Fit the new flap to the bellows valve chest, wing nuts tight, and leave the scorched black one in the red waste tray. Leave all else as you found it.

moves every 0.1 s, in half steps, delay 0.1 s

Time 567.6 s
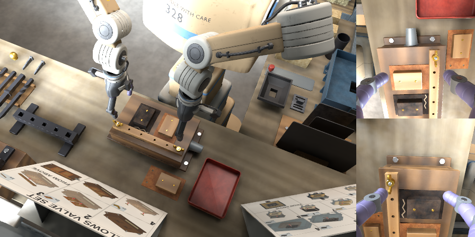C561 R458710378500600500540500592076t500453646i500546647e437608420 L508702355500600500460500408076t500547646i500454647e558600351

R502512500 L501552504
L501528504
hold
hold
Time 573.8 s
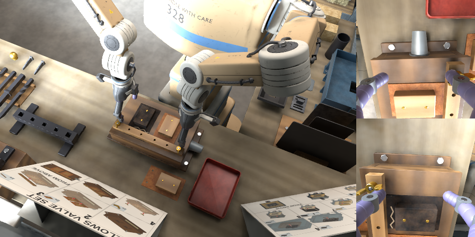C561 R461719381500600500539500592078t500451646i500546647e433616417 L510719359501600500461500408078t500548646i500454647e550617344

R472498469 L472498471
R501498461t500498500 L501496463t500503500
R523498462t500496500 L523496462t500505500
R540498479t500494500 L540498477
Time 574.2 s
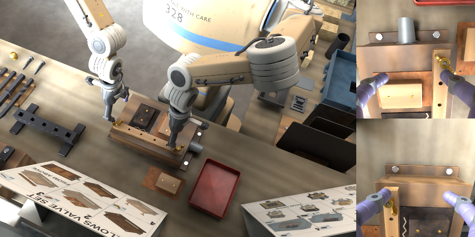C561 R454719376500600501540499592071t500458646i500546647e433617417 L504719355501600500460500408071t500542646i500454647e548617345

R550496497 L548498495t500505500
R543496518t500497500 L541496518
R527496535 L527496535
R502496542t500502500 L500498541
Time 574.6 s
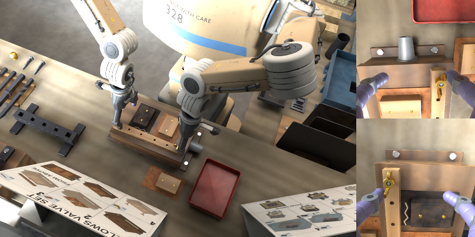C561 R462719374500600500540500592080t500450646i500546647e438618414 L512719353500600500460500408079t500550646i500454647e555616342

R477498538t500502500 L479498538t500498500
R461500524t500502500 L461498524
R459498509 L457498508
R473498502 L473498502
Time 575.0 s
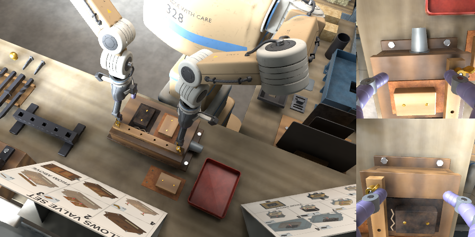C561 R459719381500600500540500592077t500452646i500546647e432617417 L509719360500600500460500408077t500547646i500454647e550616345

hold
hold
R503496503
hold
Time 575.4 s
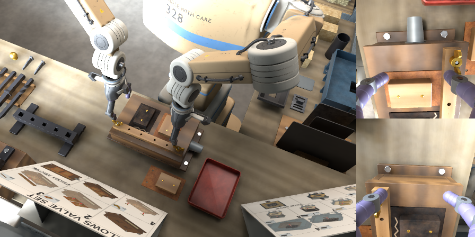C561 R456719381500600500540500592077t500453646i500546647e430616418 L505719360500600500460500408076t500547646i500454647e547617346

hold
R500488502t500511500i500488500 L501488502t500489500i500511500
R501478502e505486503 L501478502
R501476502t500511500i500488500e507480506 L501474502t500489500i500512500
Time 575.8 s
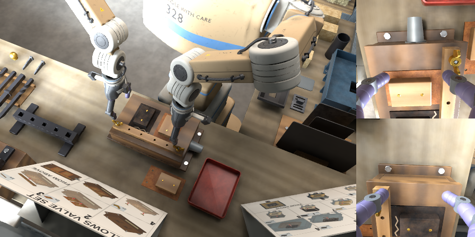C561 R456718381500600500540500592067t500458646i500542647e430616419 L505718360500600500460500408067t500542646i500458647e548617346

R503478497t500511500i500488500e508488502 L500478498t500488500i500512500
R505486470500496500500t500511500i500488500 L491486475500496500500t500488500i500512500
R507494444500492500500t500512500i500488500 L483494451500490500500t500488500i500512500e498502500
R508498430500488500500t500505499i500492498 L479498440500488500500t500490498i500516496e494506501
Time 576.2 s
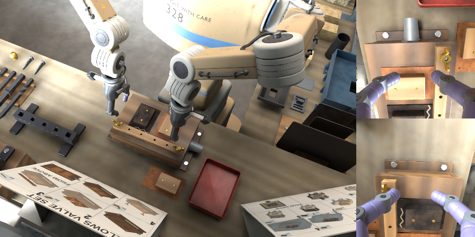C561 R456714377500600500538500593039t500472646i500527647e432613419 L504714356500600500462500407038t500527646i500472647e549614346

R510500432498488501500t500517494i500475490 L479498442500490502500t500497500i500504500
R507502461t500505499i500492498e525528479 L487502466500494502500t500488496i500518494
R502508490t500515495i500479492e502522490 L498508491t500501501i500497502
R500514502t500493503i500511505e497520493 L499514504i500496501
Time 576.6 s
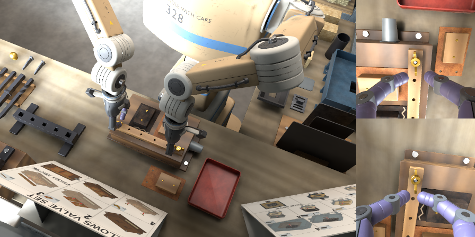C561 R458715365500600500532500595010t500484643i500511642e441618413 L500715346500600501468501405014t500517644i500486644e548616346

R499518504t500493503 L499518504498500500500
R499512504500500500500i500515506 L501512502
hold
R501498502
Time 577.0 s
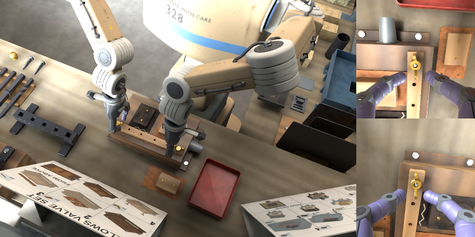C561 R457719365500600500532500595025t500478646i500520646e440621412 L500719346500600500468500405026t500522646i500479646e547618346

hold
R501498504500498500500t500505500i500495500 L500498502500498500500t500495500i500504500
R501500504500492500500 L500500502500492500500
R501500504498484500500t500505500i500495500 L500500500500486500500t500495500i500504500
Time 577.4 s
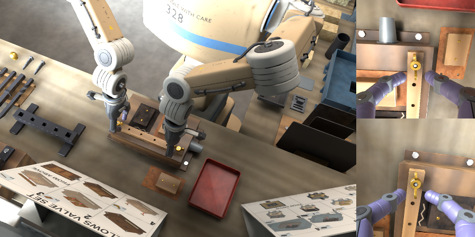C561 R458719365500600500531500595022t500480646i500519647e440621412 L500719346500600500469500405023t500520646i500480646e547618345

Rt500505500i500495500 Lt500495500i500504500
R501498504500496500500t500505500i500495500 Lt500495500i500504500
Rt500505500i500495500 Lt500495500i500504500
Rt500505500i500494500 Lt500495500i500505500
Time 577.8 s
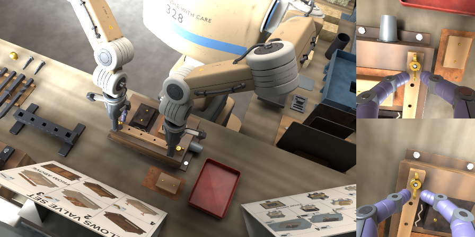C561 R458719366500600500524500597010t500487646i500513647e440621412 L500719346500600500474500403012t500513646i500485646e547619345

Rt500505500i500494500 Lt500495500i500504500
Rt500505500i500494500 Lt500495500i500505500
Rt500505500i500495500 Lt500495500i500505500
Rt500505498i500491496 Li500505500
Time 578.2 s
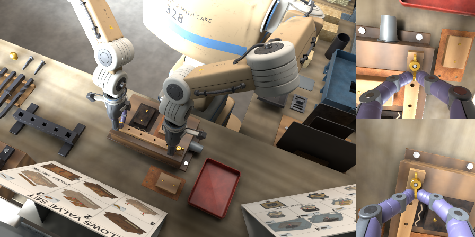C561 R458719366500600500524500597001t500491647i500509648e440621412 L500719346500600500474500403002t500508646i500489647e547619345

Rt500511494i500483490 Lt500496498i500505498
Rt500516491i500476485 Lt500491495i500514493
Lt500485491i500522487
Rt500516492i500476487 Lt500485491i500522487
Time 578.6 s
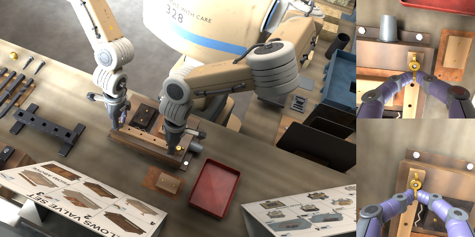C561 R458719366500600500524500597000t500493646i500507646e440621412 L500719346500600500474500403000t500506646i500491646e547619345

R500496502500498500500 L501498502498496500500t500484492i500523488
R501496504500482500500 L500496502498482500500
R501494506500468500500e494504501 L500494500500468500500
R500486508500470500500 L500488498500468502500
